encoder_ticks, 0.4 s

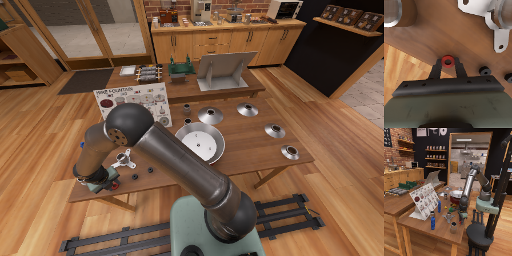R joints -51 47 21 97 -24 41 47, 259 501 15, 0 0 -100, 61 -79 0, 32. Torso joints 443. Base. Camera 8 138 709, 63 -10 -77, -16 -99 0
1466,2578,2289,3153,1777,2513,2581,32,443,0,0,2048

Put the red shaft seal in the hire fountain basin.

1490,2522,2308,3173,1798,2547,2561,22,443,0,0,2048
